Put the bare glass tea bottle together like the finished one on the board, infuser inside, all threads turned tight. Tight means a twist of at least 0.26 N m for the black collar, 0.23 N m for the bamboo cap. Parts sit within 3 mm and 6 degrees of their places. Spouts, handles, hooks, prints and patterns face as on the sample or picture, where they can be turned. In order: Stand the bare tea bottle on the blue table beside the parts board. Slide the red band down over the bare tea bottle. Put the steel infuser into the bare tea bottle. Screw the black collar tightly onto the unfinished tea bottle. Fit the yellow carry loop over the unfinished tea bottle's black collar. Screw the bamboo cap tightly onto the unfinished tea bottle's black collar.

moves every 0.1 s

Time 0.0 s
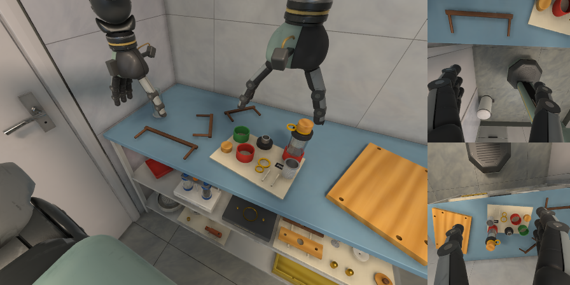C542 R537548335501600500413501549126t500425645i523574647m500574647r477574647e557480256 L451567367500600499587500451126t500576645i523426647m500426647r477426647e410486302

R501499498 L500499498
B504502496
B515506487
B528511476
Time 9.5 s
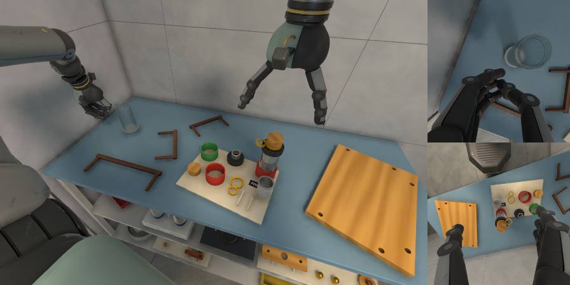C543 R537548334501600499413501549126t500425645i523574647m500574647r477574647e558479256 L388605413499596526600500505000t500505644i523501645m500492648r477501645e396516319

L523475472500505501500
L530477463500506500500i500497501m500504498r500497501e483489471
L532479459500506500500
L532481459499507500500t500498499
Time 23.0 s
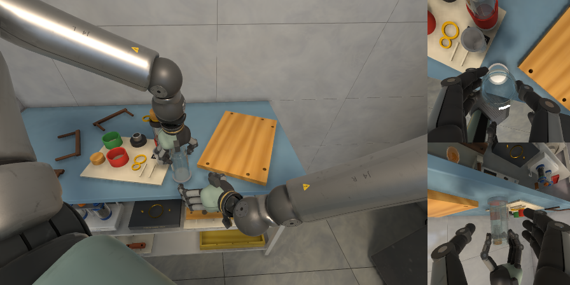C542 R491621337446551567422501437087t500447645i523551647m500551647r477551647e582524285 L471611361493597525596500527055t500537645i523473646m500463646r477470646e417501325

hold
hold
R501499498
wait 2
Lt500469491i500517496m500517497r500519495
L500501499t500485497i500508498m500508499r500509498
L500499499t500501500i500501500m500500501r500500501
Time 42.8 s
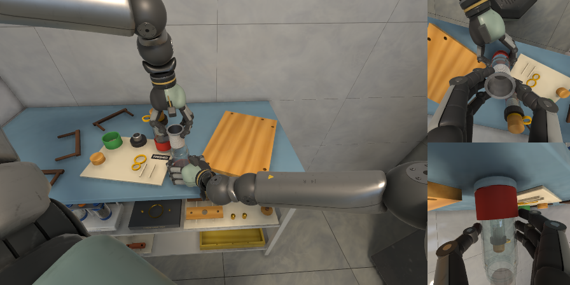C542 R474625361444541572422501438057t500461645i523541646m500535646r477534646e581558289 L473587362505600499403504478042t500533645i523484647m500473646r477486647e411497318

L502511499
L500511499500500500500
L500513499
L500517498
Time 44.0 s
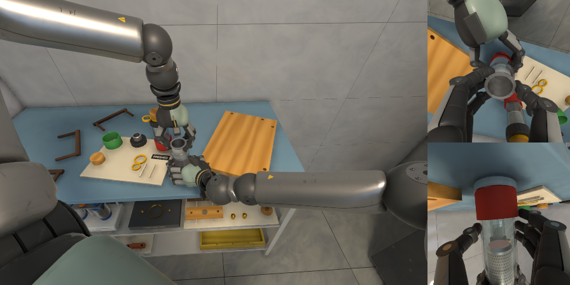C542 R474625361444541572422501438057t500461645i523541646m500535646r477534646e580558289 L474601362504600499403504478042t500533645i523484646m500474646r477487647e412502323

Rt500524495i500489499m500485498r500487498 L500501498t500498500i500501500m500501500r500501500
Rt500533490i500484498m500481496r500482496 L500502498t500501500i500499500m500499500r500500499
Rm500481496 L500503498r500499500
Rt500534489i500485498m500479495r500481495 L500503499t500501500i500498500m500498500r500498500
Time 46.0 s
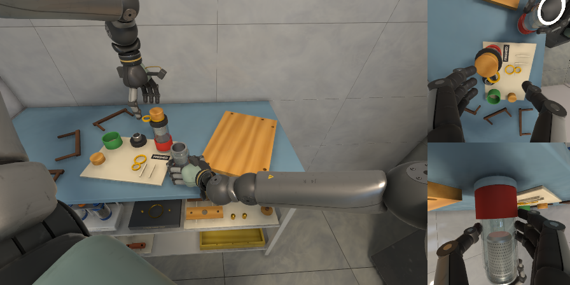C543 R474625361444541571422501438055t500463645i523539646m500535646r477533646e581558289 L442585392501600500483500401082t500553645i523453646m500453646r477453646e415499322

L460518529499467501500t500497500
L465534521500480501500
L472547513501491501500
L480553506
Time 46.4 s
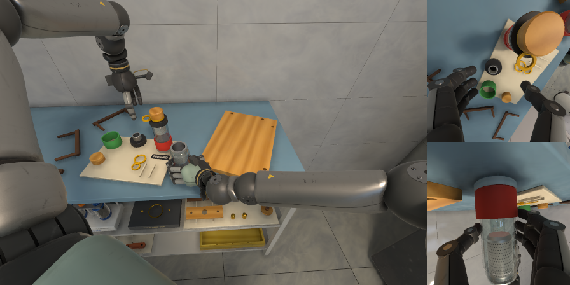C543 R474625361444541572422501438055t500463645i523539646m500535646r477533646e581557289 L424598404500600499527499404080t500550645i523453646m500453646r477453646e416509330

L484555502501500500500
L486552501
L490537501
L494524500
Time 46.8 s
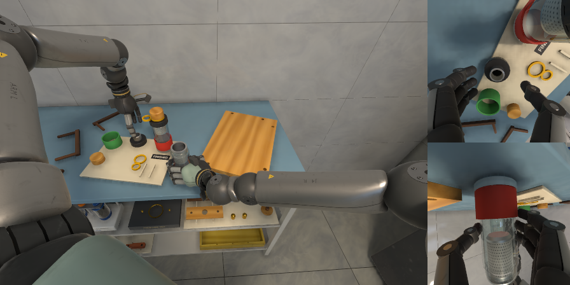C543 R474625361444541571422501438055t500463645i523539646m500535646r477533646e581557289 L419618405500600498527499404079t500550645i523453646m500453646r477453646e412520333

L497510499
hold
hold
hold
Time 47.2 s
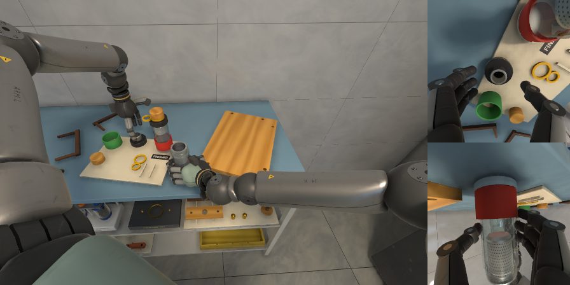C543 R474625361444541572422501438055t500463645i523539646m500535646r477533646e581557289 L417622406500600499527499404079t500550645i523453646m500453646r477453646e412522334

L502506499
L502513499
L502519499
L501522499
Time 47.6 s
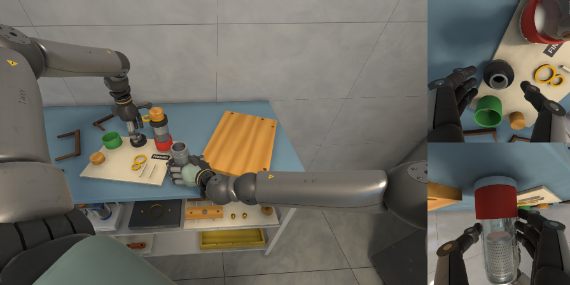C543 R474625361444541571422501438055t500463645i523539646m500535646r477533646e581557289 L418628406500600499527499404079t500550645i523453646m500453646r477453646e412525335

L501520499
L500515498t500498500i500502500m500502500r500502500
L501508498t500495500i500505500m500506500r500505500
hold
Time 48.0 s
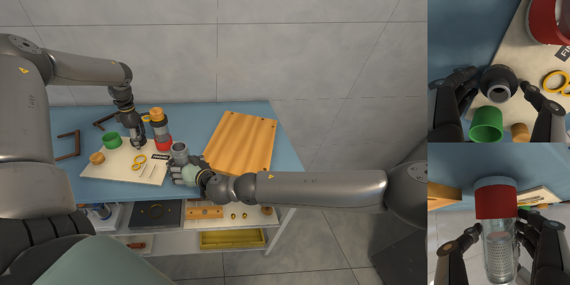C543 R474625361444541571422501438055t500463645i523539646m500535646r477533646e581557289 L418635406500600499527499404078t500549645i523453646m500453646r477454646e413528337

Lt500496500i500505500m500505500r500505500
Lt500497500i500505500m500505500r500505500
Li500505500m500505500r500505500
Lt500495500i500505500m500505500r500505500
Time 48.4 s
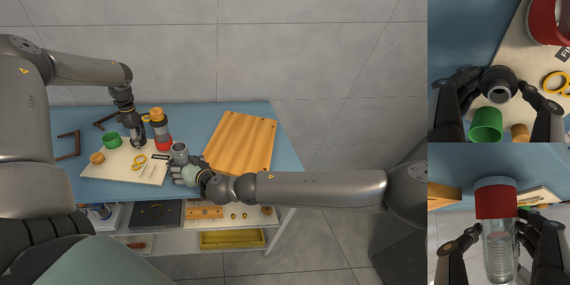C543 R474625361444541571422501438055t500463645i523539646m500535646r477533646e581557289 L418635406500600499527499404067t500545645i523460646m500460646r477460646e412528337

Li500505500m500501500r500505500
Lt500500501i500505500r500505500
Lt500501500i500505500r500505500
Li500505500r500505500
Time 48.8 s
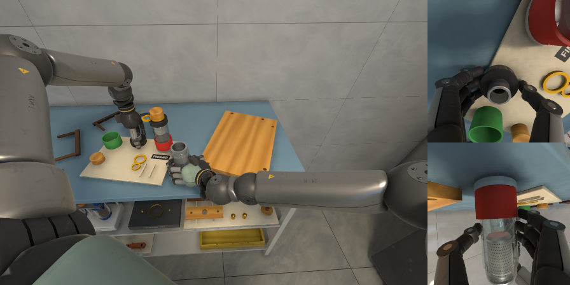C543 R474625361444541572422501438055t500463645i523539646m500535646r477533646e581557289 L418635406500600499527499404066t500544645i523465646m500460646r477465646e412528337

Li500505500r500500501
Li500505500r500499500
Li500505500
Lt500494500i500502500m500503500r500504499
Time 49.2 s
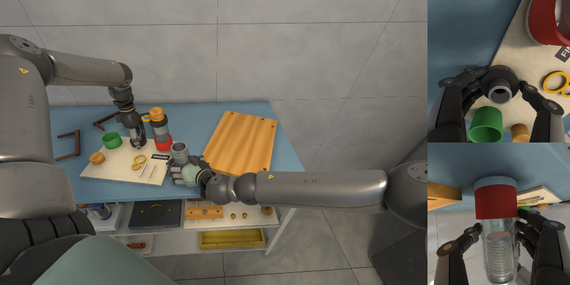C543 R474625361444541571422501438055t500463645i523539646m500535646r477533646e581557289 L418635406500600499527499404067t500545645i523470647m500460646r477466647e412528337

Lt500481497i500508498m500509499r500510498
Lt500468494i500514497m500515498r500516497
Lt500466491i500516495m500517497r500517496
L500497498t500466491i500519495m500519497r500519496
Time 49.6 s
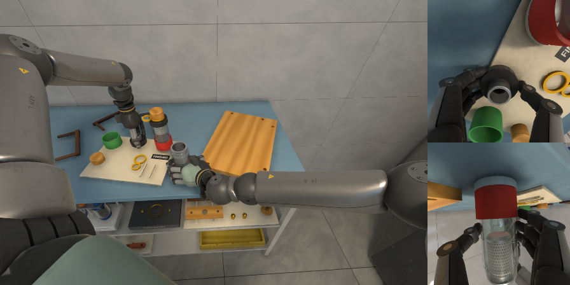C543 R474625361444541571422501438055t500463645i523539646m500535646r477533646e581557289 L418635406500600499527499404062t500541645i523470646m500462646r477468646e412528337

L501491496m500520497
L502482494
L502468490
L503455485
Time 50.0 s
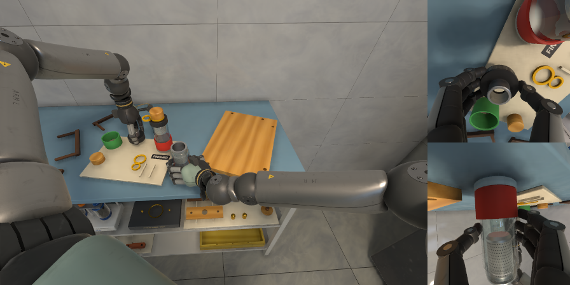C543 R474625361444541571422501438055t500463645i523539646m500535646r477533646e581557289 L419626403500600500527500404062t500541645i523470646m500462646r477468646e410524333

L505446483
L506443482
L506443482e498471483
L507444481e504466482
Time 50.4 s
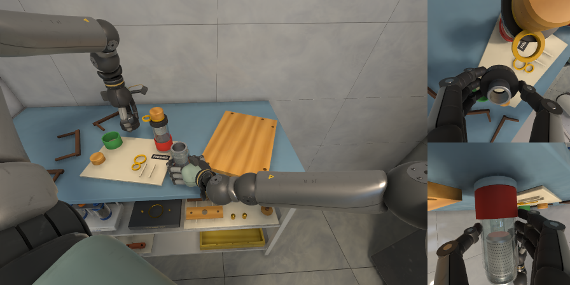C543 R474625361444541571422501438055t500463645i523539646m500535646r477533646e581558289 L421602396500600500527500404062t500541645i523470646m500462646r477468646e405513325

L514448478500502500500e509462480
L523456473500503500500e509466480
L534468469499506501500
L543482468499510501500
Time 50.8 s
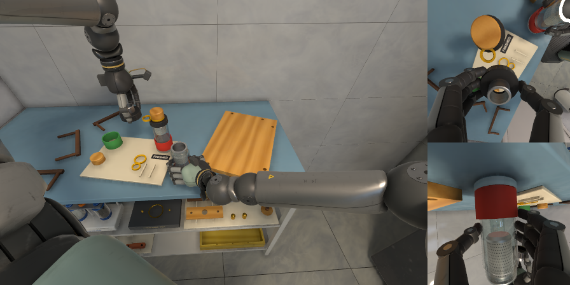C542 R474625361444541572422501438055t500463645i523539646m500535646r477533646e581558289 L433586385499600500520500402062t500541645i523470646m500462646r477468646e407499316

L547492468499511500500
L549496468500511499500
L548498468500510499500
L549497467500510500500
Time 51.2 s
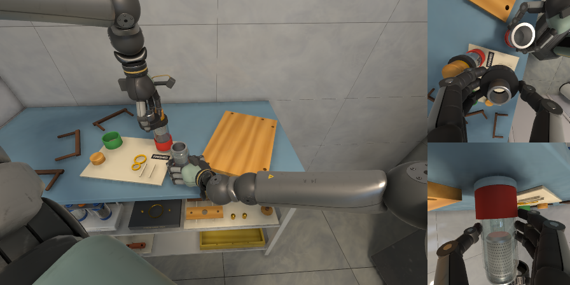C543 R474625361444541572422501438055t500463645i523539646m500535646r477533646e581558289 L454585371499600500504500400062t500541645i523470646m500462646r477468646e408496313

L549498468499511500500
L546502471499511499500
L536513479500508499500
L524523489500505499500
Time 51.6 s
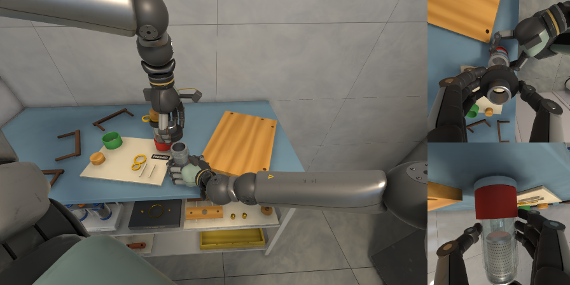C542 R474625361444541572422501438055t500463645i523539646m500535646r477533646e580558289 L470587362499600500491500400062t500541645i523470646m500462646r477468646e413493315

L513524497
L504518501
L501509501
L500501500500500500500
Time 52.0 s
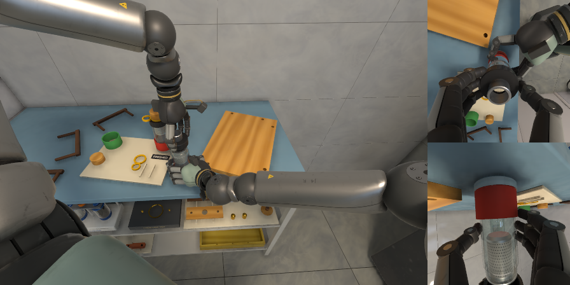C543 R474625361444541572422501438055t500463645i523539646m500535646r477533646e580558289 L473595361500600499489499401062t500541645i523470646m500462646r477468646e415496319

hold
L500499498
hold
L500501499
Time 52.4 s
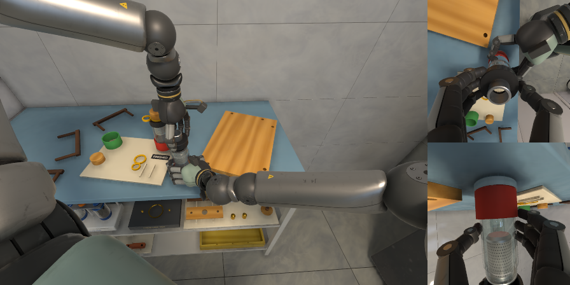C543 R474625361444541571422501438055t500463645i523539646m500535646r477533646e581558289 L473595362500600499489499401062t500541645i523470646m500462646r477468646e416496320

L501502499
L502502499501500500500
L502503498
L501504498
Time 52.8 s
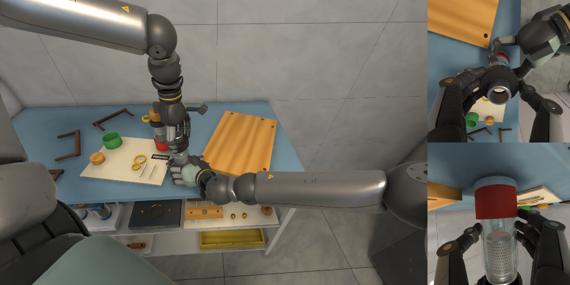C543 R474625361444541571422501438055t500463645i523539646m500535646r477533646e580558289 L473597361500600500488500401062t500541645i523470646m500462646r477468646e416497320

L500504499
L500504499
L500504499
L500504498
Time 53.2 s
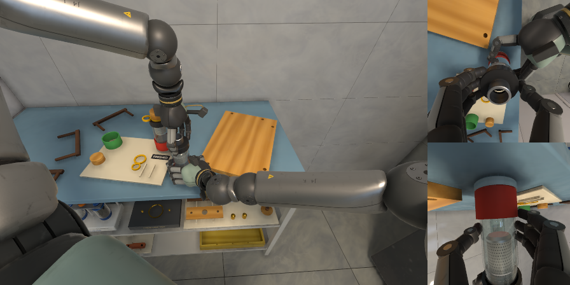C543 R474625361444541571422501438055t500463645i523539646m500535646r477533646e581558289 L473599362500600500488500401062t500541645i523470646m500462646r477468646e416498321

L500505498
L500505498
L501504499
L501504499
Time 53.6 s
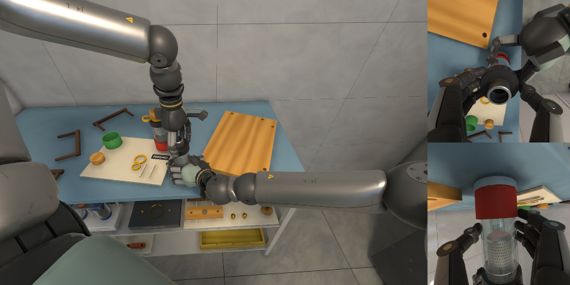C543 R474625361444541572422501438055t500463645i523539646m500535646r477533646e581558289 L473602362500600500489500401062t500541645i523470646m500462646r477468646e416499322

L501504499
L500502498
L500499498
L500499499
hold
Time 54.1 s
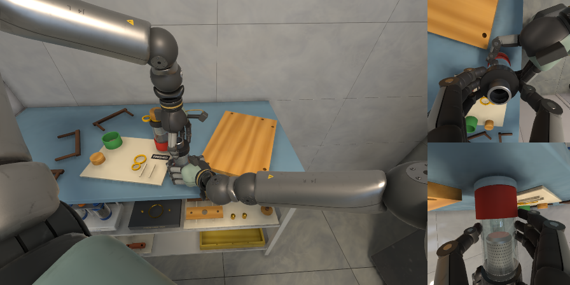C542 R474625361444541571422501438055t500463645i523539646m500535646r477533646e580558289 L473603362500600500489500401062t500541645i523470646m500462646r477468646e416499323

hold
hold
hold
L500499499500513500500
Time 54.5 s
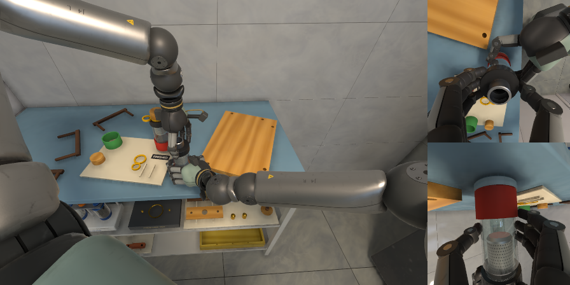C542 R474625361444541571422501438055t500463645i523539646m500535646r477533646e580558289 L473603362500600500486500401062t500541645i523470646m500462646r477468646e416499323

L501500499500527500500
L501500498500540500500
L500500498500550500500
L500500498500554500500e501501502
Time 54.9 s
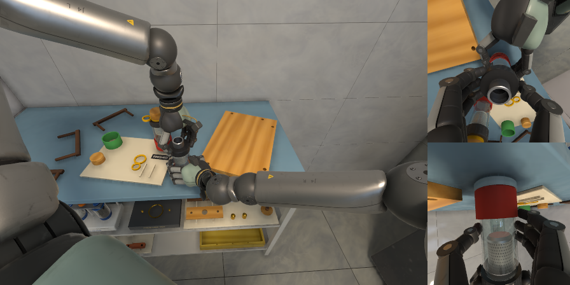C542 R474625361444541572422501438055t500463645i523539646m500535646r477533646e580558289 L473603361500600500430500429062t500541645i523470646m500462646r477468646e417497322

L500500498500555501500
L500500498500554500500
L500500498500554500500e501502501
L500500498500555501500e499506504
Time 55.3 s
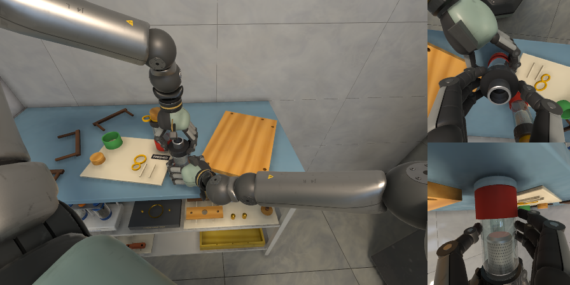C542 R474625361444541572422501438055t500463645i523539646m500535646r477533646e580558289 L473603361501600499400501503062t500541645i523470646m500462646r477468646e417497321

L500500499500555501500
L500500499500554500500e502500502
L500500498500554500500e500503503
L499500498501554500500
